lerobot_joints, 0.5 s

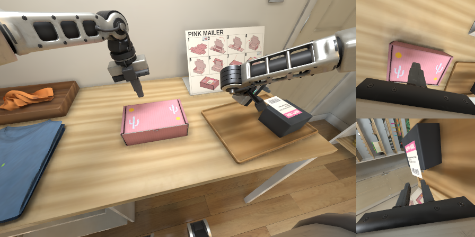R joints 111 47 -133 107 -124 105 48, 458 -417 930, 16 -85 -50, -9 49 -87, 27. L joints 104 10 -108 61 -65 77 47, 547 28 942, 1 -14 -99, 0 -99 14, 0. Torso joints 355. Base. Head -13 46. Camera 119 -18 1229, 68 -15 -72, -22 -98 0
{"right_j1.pos": 111.4, "right_j2.pos": 46.6, "right_j3.pos": -132.8, "right_j4.pos": 106.7, "right_j5.pos": -124.4, "right_j6.pos": 104.9, "right_j7.pos": 47.8, "right_grip.pos": 24, "left_j1.pos": 104.3, "left_j2.pos": 10.1, "left_j3.pos": -108.4, "left_j4.pos": 61.2, "left_j5.pos": -64.9, "left_j6.pos": 77.4, "left_j7.pos": 46.7, "left_grip.pos": 0, "t1.pos": 354.6, "forward.pos": 0.0, "left.pos": 0.0, "turn_left.pos": 0.0, "pan.pos": -12.5, "tilt.pos": 45.7}

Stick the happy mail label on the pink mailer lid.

{"right_j1.pos": 106.1, "right_j2.pos": 47.8, "right_j3.pos": -135.1, "right_j4.pos": 101.5, "right_j5.pos": -129.6, "right_j6.pos": 98.3, "right_j7.pos": 47.8, "right_grip.pos": 28, "left_j1.pos": 104.3, "left_j2.pos": 10.1, "left_j3.pos": -108.4, "left_j4.pos": 61.2, "left_j5.pos": -64.9, "left_j6.pos": 77.4, "left_j7.pos": 46.7, "left_grip.pos": 0, "t1.pos": 354.6, "forward.pos": 0.1, "left.pos": 0.0, "turn_left.pos": 0.0, "pan.pos": -12.5, "tilt.pos": 45.7}
